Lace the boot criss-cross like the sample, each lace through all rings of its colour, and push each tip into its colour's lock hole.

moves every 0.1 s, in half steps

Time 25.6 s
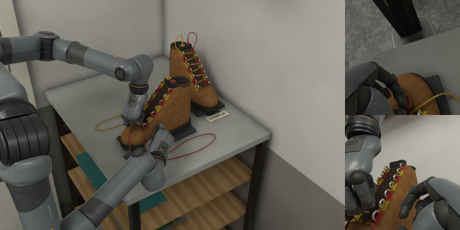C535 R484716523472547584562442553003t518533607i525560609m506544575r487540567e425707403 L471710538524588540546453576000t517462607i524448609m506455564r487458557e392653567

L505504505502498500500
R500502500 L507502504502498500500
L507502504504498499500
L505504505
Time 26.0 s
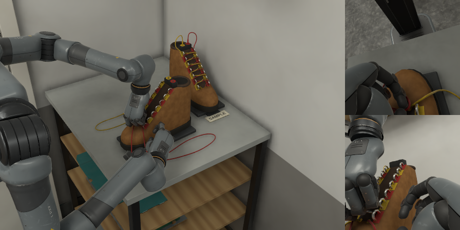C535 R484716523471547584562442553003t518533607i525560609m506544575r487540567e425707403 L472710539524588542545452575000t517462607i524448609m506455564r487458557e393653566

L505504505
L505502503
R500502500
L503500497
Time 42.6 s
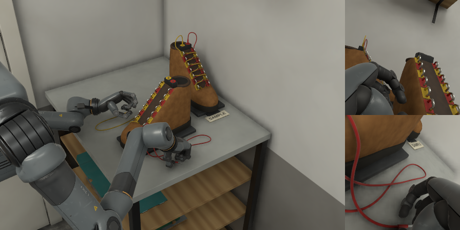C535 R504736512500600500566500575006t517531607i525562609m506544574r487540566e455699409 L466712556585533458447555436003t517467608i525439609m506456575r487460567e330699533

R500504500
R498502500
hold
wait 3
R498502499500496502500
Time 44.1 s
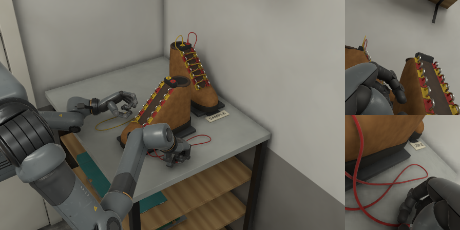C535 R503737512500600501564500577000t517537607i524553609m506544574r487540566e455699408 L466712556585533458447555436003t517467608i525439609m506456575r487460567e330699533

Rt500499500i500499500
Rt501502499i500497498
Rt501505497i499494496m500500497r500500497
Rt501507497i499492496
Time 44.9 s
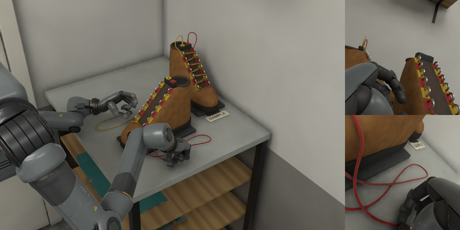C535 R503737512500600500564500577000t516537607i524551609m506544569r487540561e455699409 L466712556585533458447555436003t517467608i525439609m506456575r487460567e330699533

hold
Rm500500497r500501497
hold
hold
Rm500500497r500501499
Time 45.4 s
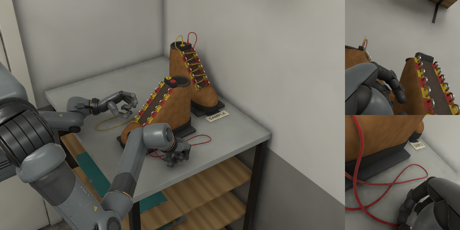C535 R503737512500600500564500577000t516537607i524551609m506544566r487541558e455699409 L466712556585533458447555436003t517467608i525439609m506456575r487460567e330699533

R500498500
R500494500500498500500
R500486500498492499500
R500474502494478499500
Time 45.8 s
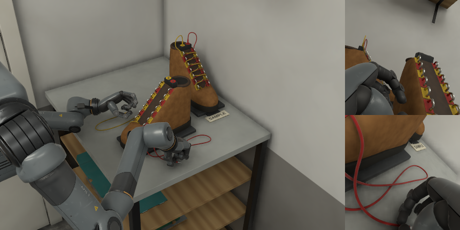C535 R503735511500600500562500578000t516537607i524551609m506544563r487542557e456698408 L466712556585533458447555436003t517467608i525439609m506456575r487460567e330699533

R501466504489462498500
R501462506487448497500
R499464506487438497500
R499464506486434495500
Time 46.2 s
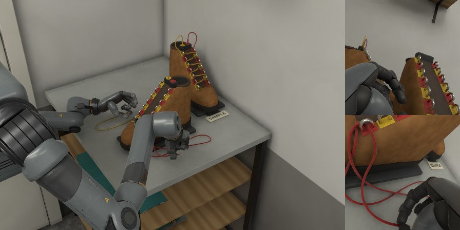C535 R504727512504600491530507595000t516537607i524551609m506544563r487542557e467691409 L466712556585533458447555436003t517467608i525439609m506456575r487460567e330699533

R498466507486434493500
R496468507486434493500
R495470505486434493500
R493470506486434493500
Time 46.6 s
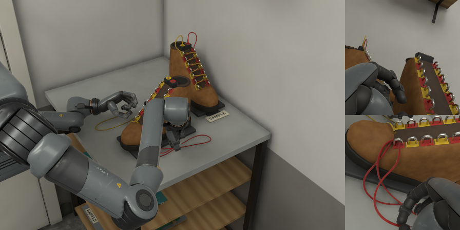C535 R503720513517597485481518596000t516537607i524551609m506544563r487542557e478681413 L466712556585533458447555436003t517467608i525439609m506456575r487460567e330699533

R491470506485434491500
R487472507485434491500
R483474508487434491500
R480474509487436491500
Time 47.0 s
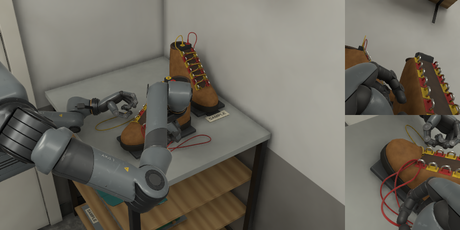C535 R502715515529595486443529577000t516537607i524551609m506544563r487542557e484673420 L466712556585533458447555436003t517467608i525439609m506456575r487460567e330699533

R476476510487436491500
R472478511488434493500
R466480512490434492500
R459484516492434492500
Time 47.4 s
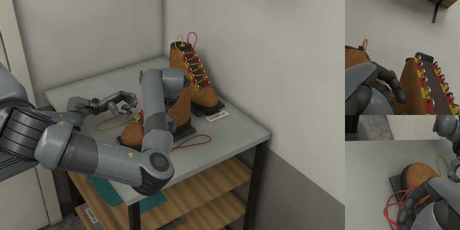C535 R495709518542591497414541532000t516537607i524551609m506544563r487542557e487668428 L466712556585533458447555436003t517467608i525439609m506456575r487460567e330699533

R451486518493434489500
R439488521497436488500
R432492527500440492500
R436496534502452493500
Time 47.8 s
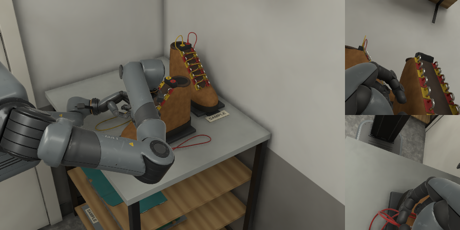C535 R483706523546587516413548487000t516537607i524551609m506544563r487542557e487665435 L466712556585533458447555436003t517467608i525439609m506456575r487460567e330699533

R444502542503468495500
R460508549501484498500
R475508549
R485506541
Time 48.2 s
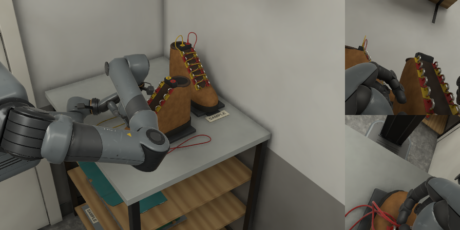C535 R473707534545586524418550474000t516537607i524551609m506544563r487542557e484665446 L466712556585533458447555436003t517467608i525439609m506456575r487460567e330699533

R495502530
R502500518
R506498509
hold
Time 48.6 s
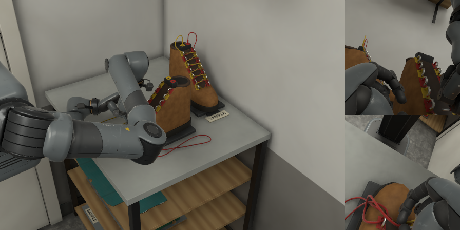C535 R473708538545586524418550474000t516537607i524551609m506544563r487542557e482664450 L466712556585533458447555436003t517467608i525439609m506456575r487460567e330699533

hold
hold
hold
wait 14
R504502501502500501500
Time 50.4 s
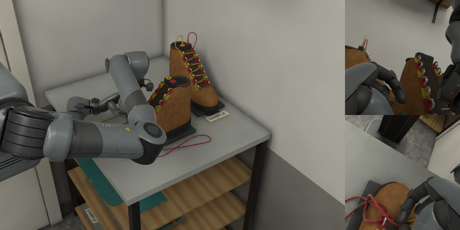C535 R473708538545586525417550475000t516538607i524551609m506544563r487542557e482664450 L466712556585533458447555436003t517467608i525439609m506456575r487460567e330699533

R507506502505502503500
R509508502505502505500
R509508502505502505500 L500500500502500501500
R507504504505502503500
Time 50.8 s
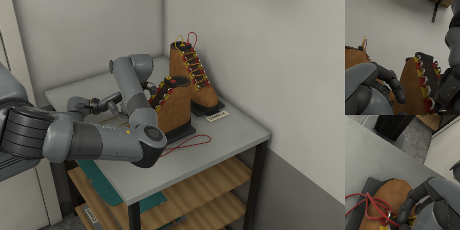C535 R475709539542586527415549478000t516538607i524551609m506544563r487542557e482665448 L466712556584534459446555436003t517467608i525439609m506456575r487460567e330699534

R505498505 L498498500
R505494505
R507492504
R507492504 L500500502500500502500
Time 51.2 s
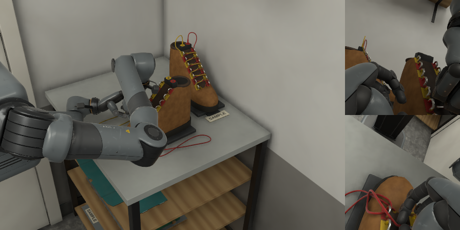C535 R476708540542586528415549478000t516538607i524551609m506544563r487542557e483664449 L466712556584534459446555436003t517467608i525439609m506456575r487460567e329699534

R507494504
R505496505 L500500500
R505500505 L498500500502502500500
hold
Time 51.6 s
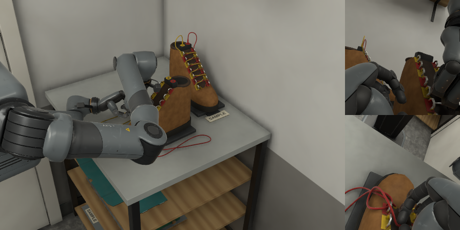C535 R478708541542586528415549478000t516538607i524551609m506544563r487542557e482664450 L466712557584535458446555437003t517467608i525439609m506456575r487460567e329698535

R500500502
R497500503 L500500500500500502500
R493500506
R494500508
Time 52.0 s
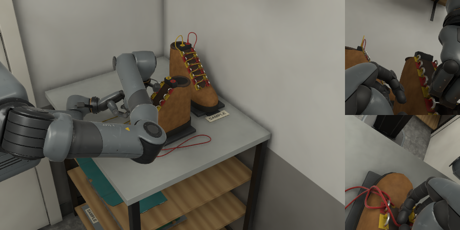C535 R477708542542586528415549478000t516538607i524551609m506544563r487542557e482664450 L466712557584536458445555437003t517467608i525439609m506456575r487460567e329698535

R494500508
R494502508
R494502508 L500500500502502501500
R494500508
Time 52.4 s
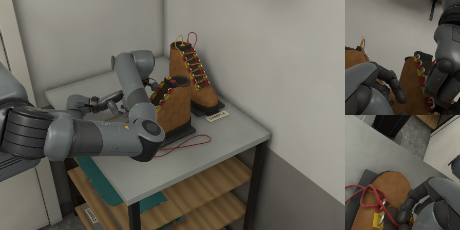C535 R476708544542586528415549478000t516538607i524551609m506544563r487542557e481663452 L466712557583537458444555438003t517467608i525439609m506456575r487460567e329698536

R494500508 L499498502
R494500508
R493500506
R495500505
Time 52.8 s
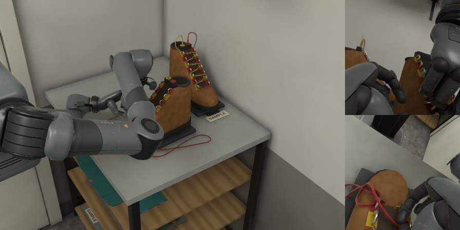C535 R474708546542586528415549478000t516538607i524551609m506544563r487542557e480663454 L465712557583537458444555438003t517467608i525439609m506456575r487460567e329697536

hold
hold
hold
hold
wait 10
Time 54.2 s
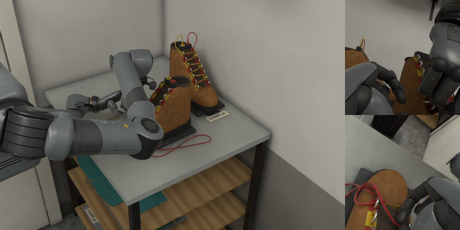C535 R474708546542586528415549478000t516537607i524551610m506544563r487542557e480663454 L465712557583537458444555438003t517467608i525439609m506456575r487460567e329697536

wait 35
R501500498
R505498495
R508498490
R511500485
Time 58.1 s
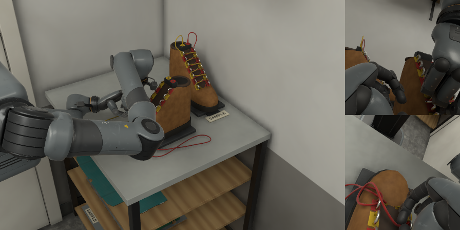C535 R475708545542586528415549478000t516538607i524551609m506544563r487542557e481663453 L465712557583537458444555438003t517467608i525439609m506456575r487460567e329697536

R512500483500502500500
R511498485
R505494486
R497488488
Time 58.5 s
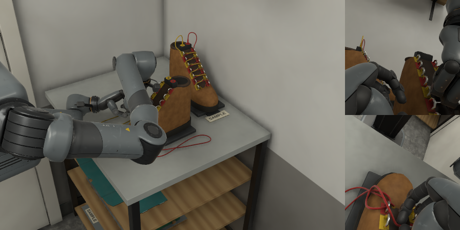C535 R477707541543586528415549479000t516538607i524551609m506544563r487542557e482664450 L465712557583537458444555438003t517467608i525439609m506456575r487460567e329697536

R492482485
R492476483
R504472481
R517470477
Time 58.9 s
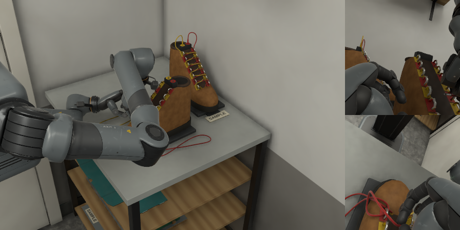C535 R476702538543586528415549479000t516538607i524551609m506544563r487542557e484663447 L465712557583537458444555438003t517467608i525439609m506456575r487460567e329697536

R529472474
R537472476
R542474479
R543474483
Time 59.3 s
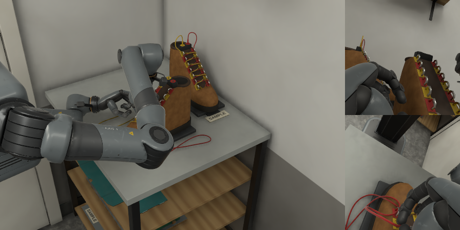C535 R484696533542586528415549479000t516538607i524551609m506544563r487542557e487660442 L465712557583537458444555438003t517467608i525439609m506456575r487460567e329697536

R538478489
R531484490
R517490494
R508496498
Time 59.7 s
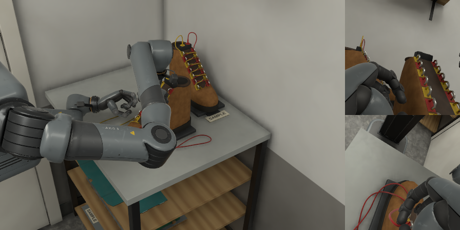C535 R491692531542586527415548479000t516538607i524551609m506544563r487542557e488658440 L465712557583537458444555438003t517467608i525439609m506456575r487460567e329697536

R502498500
hold
hold
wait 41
R494506499
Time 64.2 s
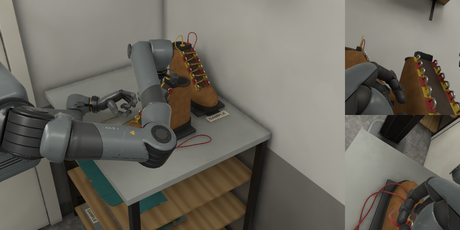C535 R491692531543586527415549479000t516538607i524551609m506544563r487542557e489658440 L465712557583537458444555438003t517467608i525439609m506456575r487460567e329697536

R487514497
R475524498
R467532498
R461536499
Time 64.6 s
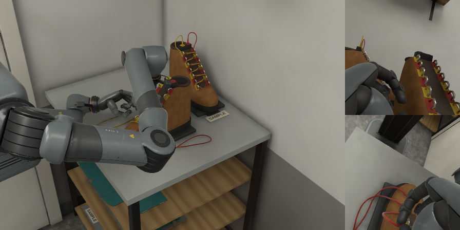C535 R485698530543586527415549479000t516538607i524551609m506544563r487542557e488661440 L465712557583537458444555438003t517467608i525439609m506456575r487460567e329697536

R460534506
R465528517
R469522524
R473518531
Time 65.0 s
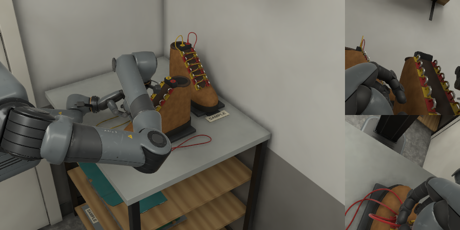C535 R477704534543586527415549479000t516538607i524551609m506544563r487542557e485664442 L465712557583537458444555438003t517467608i525439609m506456575r487460567e329697536

R477516532
R487512524
R496510515
R499506506500500502500
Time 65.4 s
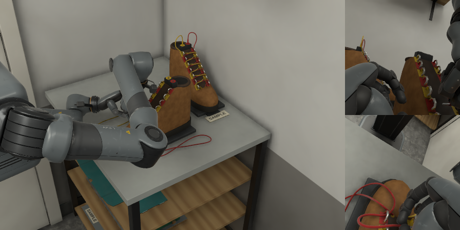C535 R475707539543586527415548479000t516538607i524551609m506544563r487542557e483665448 L465712557583537458444555438003t517467608i525439609m506456575r487460567e329697536

R499502502
hold
hold
hold
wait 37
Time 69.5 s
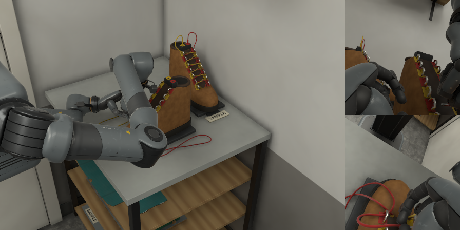C535 R475707539542587527415548479000t516538607i524551609m506544563r487542557e483665448 L465712557583537458444555438003t517467608i525439609m506456575r487460567e329697536

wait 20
R500502500
R500506498498500499500
R500508498497500497500
R500508500
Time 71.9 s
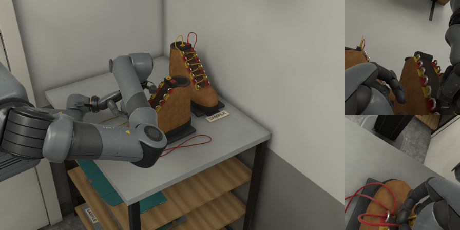C535 R475708539543586526415549478000t516538607i524551609m506544563r487542557e482665448 L465712557583537458444555438003t517467608i525439609m506456575r487460567e329697536

R498508500498500499500
R498508499497500497500
R500504500
R503498503 L500500500502500500500
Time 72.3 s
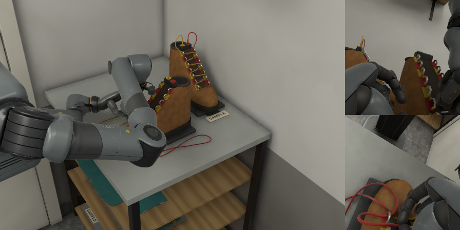C535 R475710539545586525416550478000t516538607i524551609m506544563r487542557e482665449 L465712557583537458444556438003t517467608i525439609m506456575r487460567e329697536

R505494505
R505494505
R507494504
R507492504
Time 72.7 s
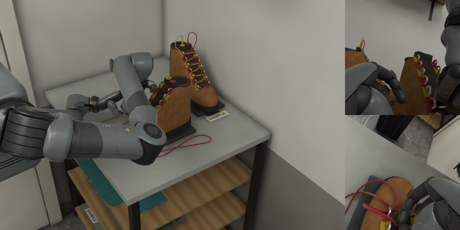C535 R476708540545586525416550478000t516538607i524551609m506544563r487542557e482664450 L465712557583537458444556439003t517467608i525439609m506456575r487460567e329697536

R505492505
R505494505 L501500498
R505496505
R505500503 L500500500
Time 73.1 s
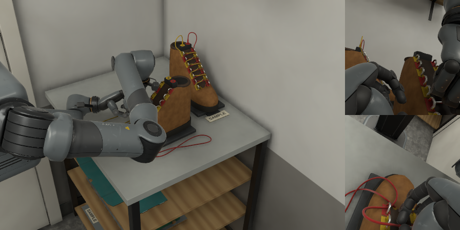C535 R477707541545586525416550478000t516538607i524551609m506544563r487542557e482663451 L466712557583537458444556439003t517467608i525439609m506456575r487460567e329697536

R505502503
R500502502
R497500503
R495500505
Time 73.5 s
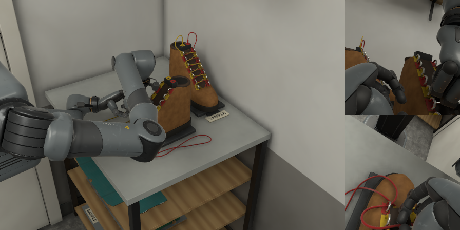C535 R477708542545586525416550478000t516538607i524551609m506544563r487542557e482663451 L466712557583537458444556439003t517467608i525439609m506456575r487460567e329697536

R494500508
R494500508 L500500500502500500500
R494500508
R494500508
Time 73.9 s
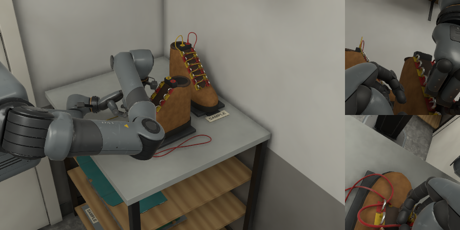C535 R476708544545586525416550478000t516538607i524551609m506544563r487542557e481663453 L466712557583537459444557439003t517467608i525439609m506456575r487460567e329697536

R494500508
R494500508
R493500506
R493500506
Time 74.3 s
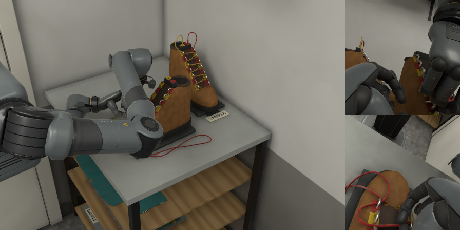C535 R475708545545586525416550478000t516538607i524551609m506544563r487542557e480663455 L466712557583537459444557439003t517467608i525439609m506456575r487460567e329697536

R495500505
hold
hold
hold
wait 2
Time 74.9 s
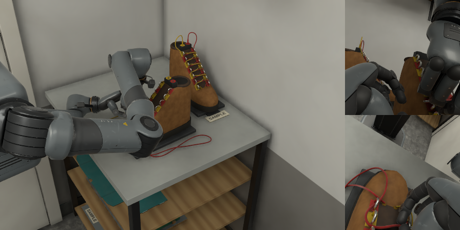C535 R474708546545586525416550478000t516537607i524551610m506544563r487542557e480663455 L466712557583537459444557439003t517467608i525439609m506456575r487460567e329697536

R501500498
R505500495
R508500490
R511500487
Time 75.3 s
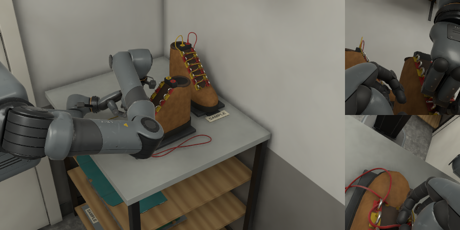C535 R475708544545586525416550478000t516538607i524551609m506544563r487542557e480663454 L466712557583537459444557439003t517467608i525439609m506456575r487460567e329697536

R513498485
R511496485
R503492487
R497488486
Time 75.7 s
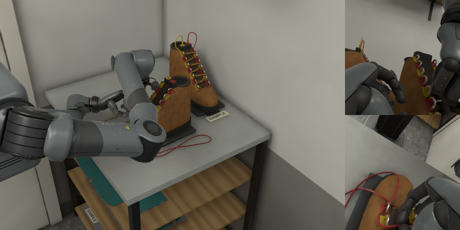C535 R477707541545586525416550478000t516538607i524551610m506544563r487542557e482663451 L466712557583537459444557439003t517467608i525439609m506456575r487460567e329697536

R493480481
R498474476 L500500498
R513472468
R531472459
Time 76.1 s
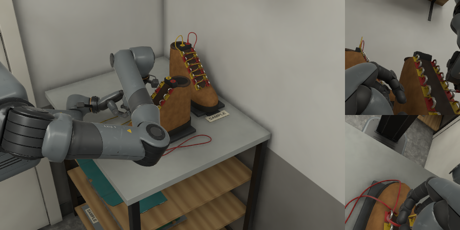C535 R478701535545586525416550478000t516538607i524551609m506544563r487542557e484662447 L465712557583537459444557439003t517467608i525439609m506456575r487460567e329698536

R545474458
R553474464
R558476467
R559478471498500500500
